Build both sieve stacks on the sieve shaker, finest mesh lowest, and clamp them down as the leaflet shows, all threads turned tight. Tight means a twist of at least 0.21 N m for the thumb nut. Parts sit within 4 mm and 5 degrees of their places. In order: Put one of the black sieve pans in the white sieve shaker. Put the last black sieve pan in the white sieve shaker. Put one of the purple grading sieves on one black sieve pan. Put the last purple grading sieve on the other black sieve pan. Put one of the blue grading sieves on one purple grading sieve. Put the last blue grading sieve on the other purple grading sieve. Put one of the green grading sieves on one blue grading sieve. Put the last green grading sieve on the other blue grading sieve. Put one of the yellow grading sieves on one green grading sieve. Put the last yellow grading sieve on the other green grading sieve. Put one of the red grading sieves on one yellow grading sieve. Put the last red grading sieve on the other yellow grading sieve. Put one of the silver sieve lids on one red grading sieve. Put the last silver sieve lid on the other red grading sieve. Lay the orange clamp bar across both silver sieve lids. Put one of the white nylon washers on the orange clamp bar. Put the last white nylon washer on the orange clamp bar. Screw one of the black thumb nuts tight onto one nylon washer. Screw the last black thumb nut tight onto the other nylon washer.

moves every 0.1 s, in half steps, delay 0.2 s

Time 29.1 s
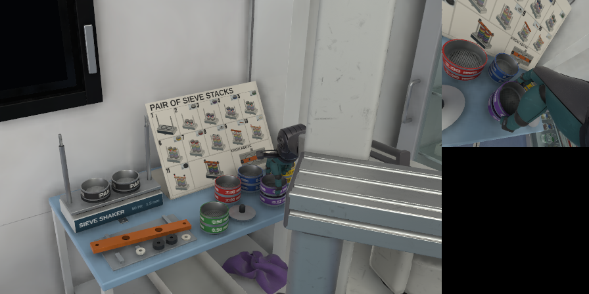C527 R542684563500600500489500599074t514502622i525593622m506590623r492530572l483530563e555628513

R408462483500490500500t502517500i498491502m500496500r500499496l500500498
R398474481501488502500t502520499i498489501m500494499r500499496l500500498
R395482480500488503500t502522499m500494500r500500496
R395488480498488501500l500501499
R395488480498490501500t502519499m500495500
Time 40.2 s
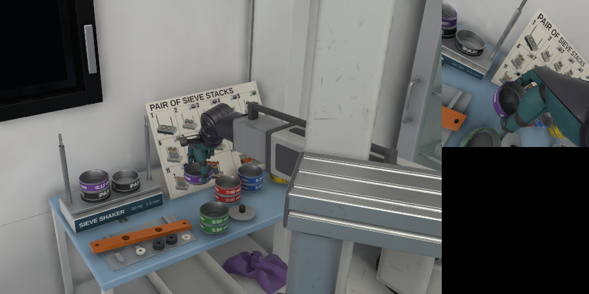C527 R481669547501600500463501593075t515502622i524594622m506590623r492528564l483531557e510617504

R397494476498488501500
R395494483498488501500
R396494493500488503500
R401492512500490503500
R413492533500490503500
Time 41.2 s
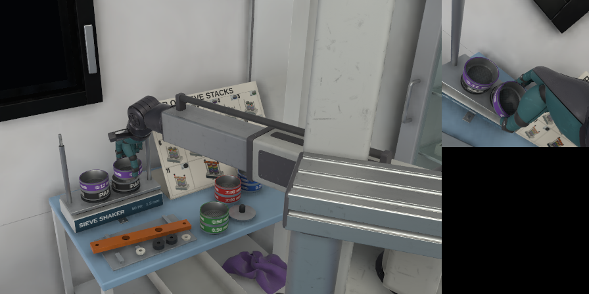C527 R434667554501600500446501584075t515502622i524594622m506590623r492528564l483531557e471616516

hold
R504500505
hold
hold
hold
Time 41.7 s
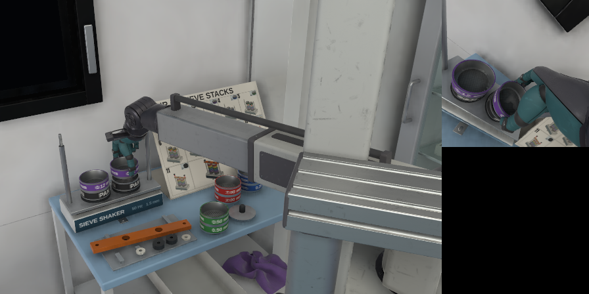C527 R433670557500600500447500585075t515502622i524594622m506590623r492528564l483531557e469618519

R501504502
R501512504
R501516504
R503516503
R503514500
R503512500
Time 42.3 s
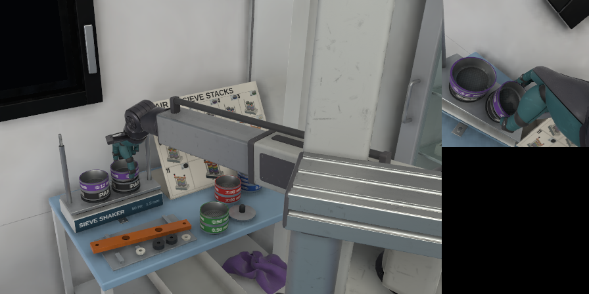C527 R433673558500600500447500585075t515502622i524594622m506590623r492528564l483531557e469621519

Rt500521499i499492501
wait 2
Rt500511500i500496501m500496500r500500499
R501500502500498500500t501500500i501500500m501500500r500500499
Rt500499500i500501500m500501500r499500500
R501496502r499500500
R503480500t500499500i499501500m500501500r500500499
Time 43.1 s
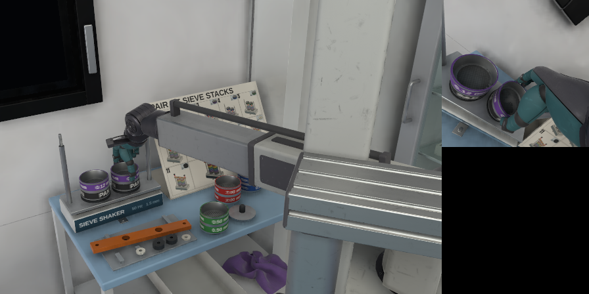C527 R433674558500600500446500584077t515501622i524595622m506591623r492528564l483531557e469622519

R504462499t500499500i500501500m500501500r500500499
R511442491t500495500i500504499m500505500r500500501l500500501
R517434480t500492500i500507498m500511500r500501506l499501504
R528448461t500492500m500512500l500500506
R539476447i500504499r500502509l500500509
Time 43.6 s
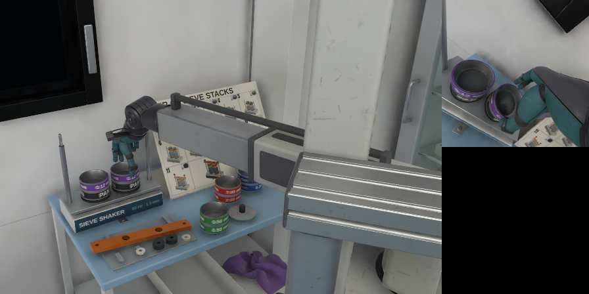C527 R434666556500600500446500584085t515497622i524598621m506595623r492528566l482531557e471613517

R552502447r500502507l500501507
R564518455r500501503
R580524480r500501503l500501505
R593524503
R600524526
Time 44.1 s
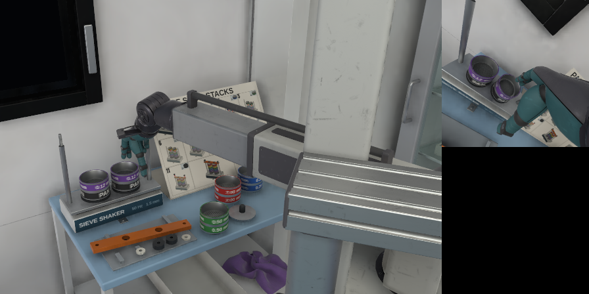C527 R446663544500600501446499584093t515490622i524603619m506605623r492531576l482532567e485613505

R601522541
R599518550
R598518552
R598518552
R599518553
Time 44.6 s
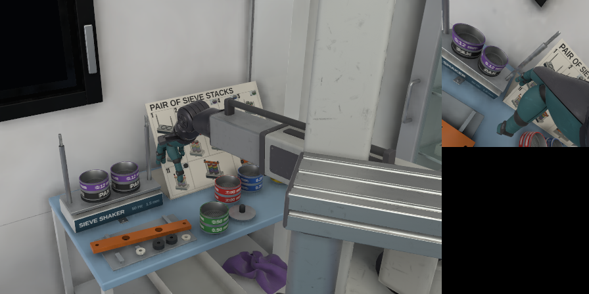C527 R471669553500600500446500584093t515490622i524603619m506605623r492531578l482532570e507618513

R599516553
R599518553
R598518552
R599518553
R597518554
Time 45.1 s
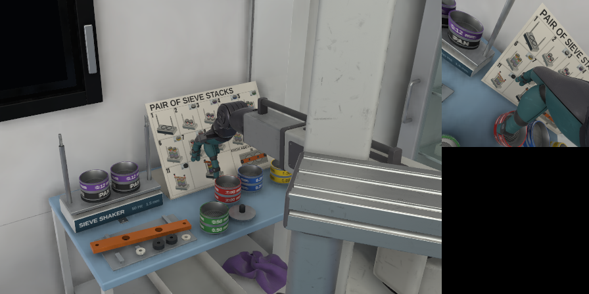C527 R496674566500600500446500584093t515490622i524603619m506605623r492531578l482532570e528622524

R596518553
R589518548
R579518541
R560518531
R541514521
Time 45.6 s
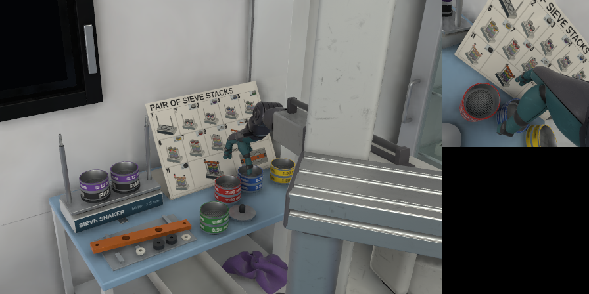C527 R520679579499600500446500584093t515490622i524603619m506605623r492531578l482532570e547626535

R522508511
hold
hold
R501498502500502500500
hold
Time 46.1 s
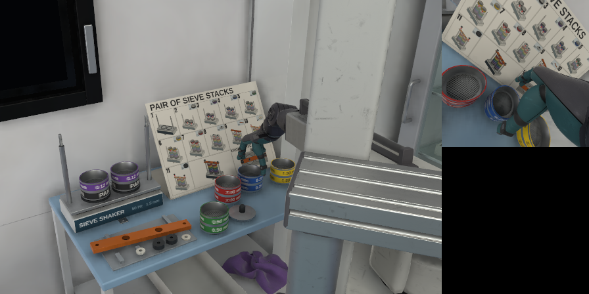C527 R527681583500600500446500584093t515490622i524603619m506605623r492531578l482532570e552628538

hold
R502518499
R499536498
R499542498
R500534500
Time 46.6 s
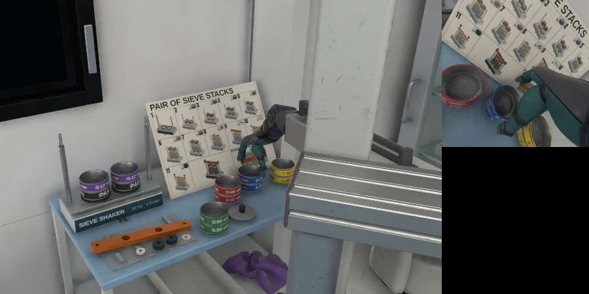C527 R526685583500600500446500584093t515490622i524603619m506605623r492531578l482532570e551631538

R503518500
R503506500
hold
hold
Rt500504500i500497501m500496500
Rt500507500i500494502m500493500
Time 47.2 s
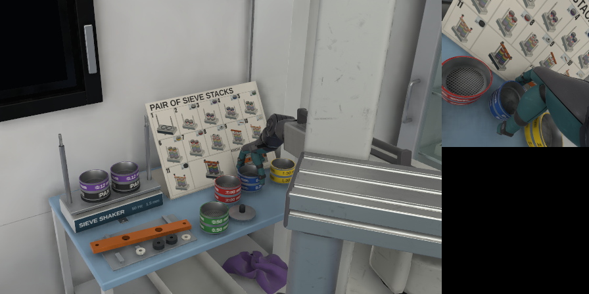C527 R526689582500600500446500584093t515490622i524603619m506605623r492531578l482532570e551635538

Rt500509500i500491503m500490500
Rt500510500i500490503m500490500
Rt500502500i500499500m500499500
Rt500505501i500499500m500499500r500499497l501500498
Rt501513501i499496501m500496500r500499496l501499496
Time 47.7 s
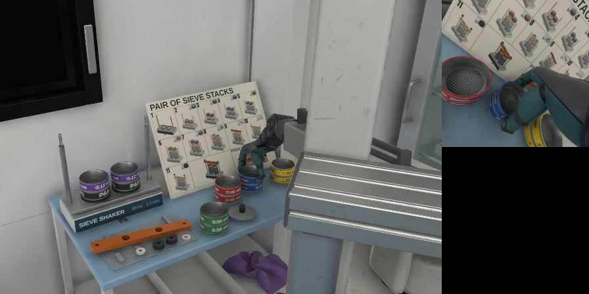C527 R526689582500600500446500584080t515500622i524595622m506594623r492531578l482532570e551635538

Rt501517500i499493501m500493500r500499496l502499496
R500488500r500499496l502499496
R500470500t501517499i500489502m500492500r500499496l501499496
R488448495t500519498i500486502m500488499r500499496l501499496
R470434483r500499496l501499496
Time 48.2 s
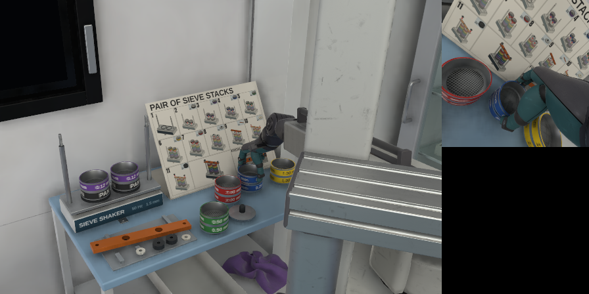C527 R526687582500600500446500584075t515503623i524595622m506592623r492530573l483531564e551632537

R446434469t501521499m500490500r500499496l501500497
R426446460t502521499i499490502m500492500r500499496l500500498
R412458454t502520499i499491501m500493499r500499496l500500498
R408468452t502519499m500493499r500500496l500501498
R407474450t502521499i498490501m500492499
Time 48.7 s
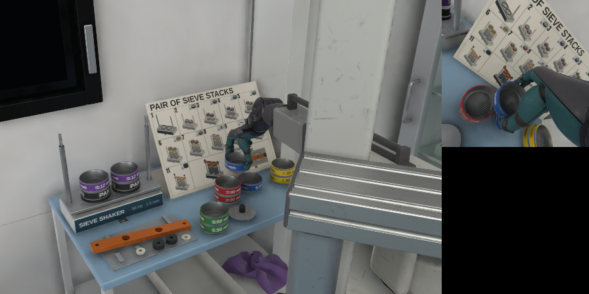C527 R511672574500600500447500585075t514502622i525593622m506590623r492528568l483530559e538620530

R405476449t502522499r500500497l500501499
R405476449
R405478449t501520499r499500497
R407478450t501517500i499492502m500494500
R407476450t501515500i500494501m500495500
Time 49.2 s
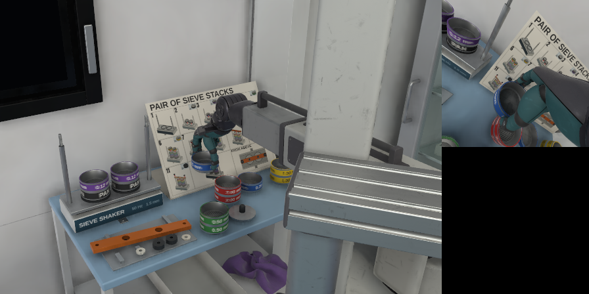C527 R486666561500600500447500585074t515502622i524592622m506590623r492528564l483531556e517615518

R405476451498498501500t501513500m501496500
R402478454t501516500i499492502m501494500r500501499
R400482461t501521499i499489502m500492500
R398484468t501522499
R396486475m500492499
